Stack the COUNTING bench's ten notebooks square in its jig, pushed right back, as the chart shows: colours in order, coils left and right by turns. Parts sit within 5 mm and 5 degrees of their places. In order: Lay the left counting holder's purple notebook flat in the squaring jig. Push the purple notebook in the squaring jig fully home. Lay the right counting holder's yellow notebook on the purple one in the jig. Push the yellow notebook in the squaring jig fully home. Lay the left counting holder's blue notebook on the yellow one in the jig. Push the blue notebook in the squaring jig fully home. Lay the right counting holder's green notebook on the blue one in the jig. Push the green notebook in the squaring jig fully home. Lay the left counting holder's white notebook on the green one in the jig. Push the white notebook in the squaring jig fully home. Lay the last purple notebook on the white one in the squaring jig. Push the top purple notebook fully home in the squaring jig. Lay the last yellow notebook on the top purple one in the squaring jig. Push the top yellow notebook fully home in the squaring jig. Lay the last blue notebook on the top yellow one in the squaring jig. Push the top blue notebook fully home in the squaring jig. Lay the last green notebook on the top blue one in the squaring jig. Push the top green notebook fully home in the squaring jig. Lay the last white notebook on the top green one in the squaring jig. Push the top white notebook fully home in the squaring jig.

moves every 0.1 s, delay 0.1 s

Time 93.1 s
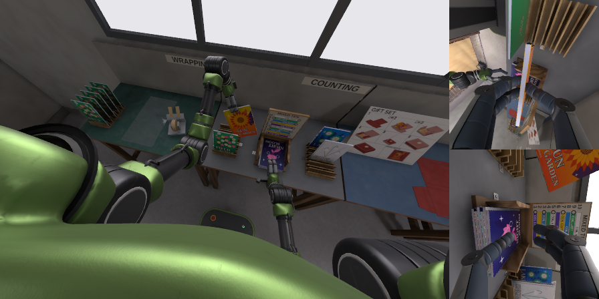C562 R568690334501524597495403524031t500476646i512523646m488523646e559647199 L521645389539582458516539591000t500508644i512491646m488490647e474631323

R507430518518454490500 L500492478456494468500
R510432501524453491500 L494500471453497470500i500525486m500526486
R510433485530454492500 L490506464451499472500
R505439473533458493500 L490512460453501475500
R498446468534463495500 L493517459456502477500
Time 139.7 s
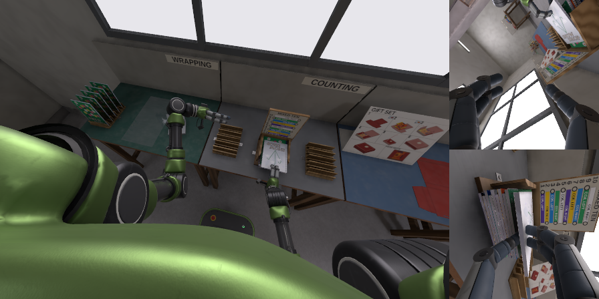C562 R574698329526527593507404526001t500491645i512509645m488509646e563647197 L508641370596502471520569569070t500544645i512457646m488457646e454650291

hold
R501504502t500521489i500483492m500482491
R501509503t500507497i500494498m500494498
R502512504t500499500i500501500m500501500
R501511502t500498500i500502500m500502500
R500507499t500498499i500504500m500504500
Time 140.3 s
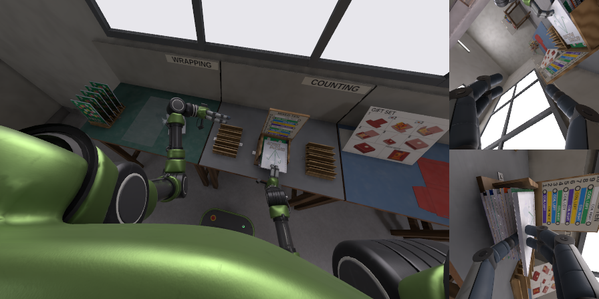C562 R575700330526527593507404526003t500489646i512509645m488509646e563647199 L508641370596502471520569569070t500544645i512457646m488457646e454650291

R498503495500499500500t500497499i500504500m500504500
R493500487t500492500i500508501m500508501
R488498480t500492500i500506501
R484493480500499500500
R484488485t500498500i500502501
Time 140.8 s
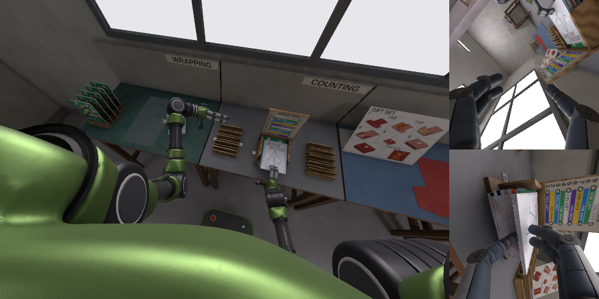C562 R573702327525528593507404527018t500481645i512516646m488517646e564647197 L508641370596502471520569569070t500544645i512457646m488457646e454650291

R490487498
R497489510t500501500i500501500
R503493520
R506496525
R506498523
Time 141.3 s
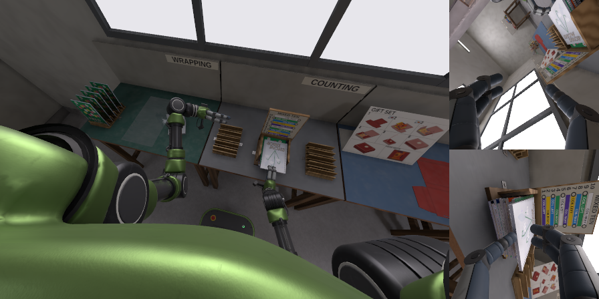C562 R570698327524528593507404527022t500479645i512518646m488518647e567646196 L508641371596502471520569569070t500544645i512457646m488457646e454650292

R505499518
hold
hold
hold
hold
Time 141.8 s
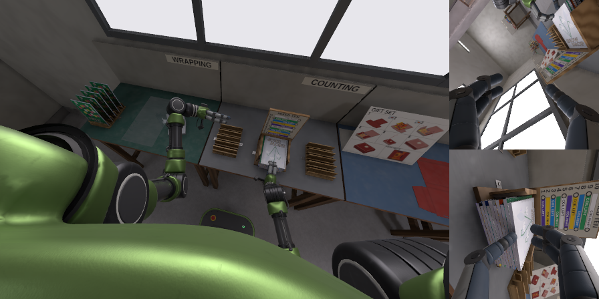C562 R572698333524528593507404527022t500479645i512519646m488518647e565648201 L508641370596502471520569569070t500544645i512457646m488457646e455650292

hold
R500497497t500491500i500509500m500509500
R499492491t500480500i500518500m500518500
R499483480t500470499i500523500m500523500
R500472470t500482500
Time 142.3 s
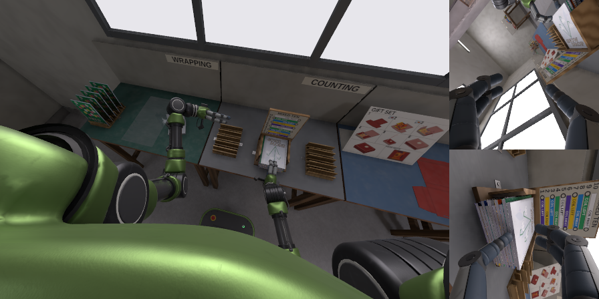C562 R571697332524528593507404527045t500467645i512529647m488529647e565648201 L508641370596502471520569569070t500544645i512457646m488457646e454650291

R503459463t500493500i500510500
R507448462
R509445464t500502500
R510447468
R508458476
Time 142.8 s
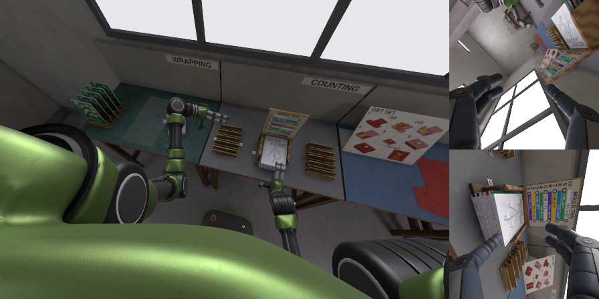C562 R573680319524528593507404527070t500455645i512542647m488542647e565642187 L508641371596502471520569569070t500544645i512457646m488457646e454650292

R507469483
R504482490
hold
hold
hold
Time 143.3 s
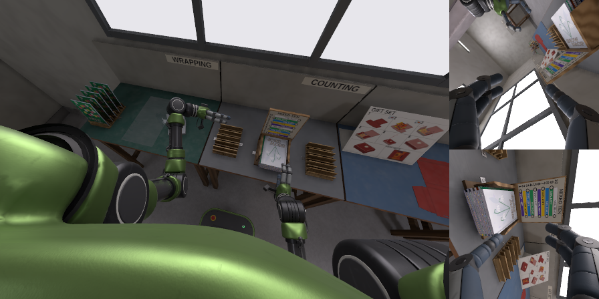C562 R575671314524528593507404527070t500456645i512543647m488542647e562637180 L508641371596502471520569569070t500544645i512457646m488457646e454650292

hold
hold
hold
hold
hold
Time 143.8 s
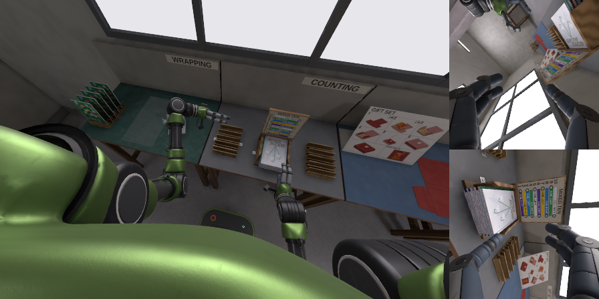C562 R575671314524528593507404527070t500456645i512543647m488542647e562637180 L508641371596502471520569569070t500544645i512457646m488457646e454650292

hold
hold
hold
hold
hold
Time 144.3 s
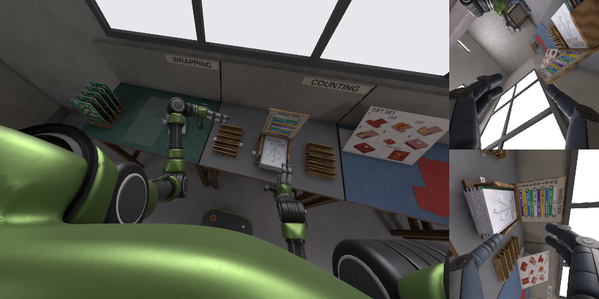C562 R575671314524528593507404527070t500456645i512543647m488542647e562637180 L508641371596502471520569569070t500544645i512457646m488457646e454650292

done
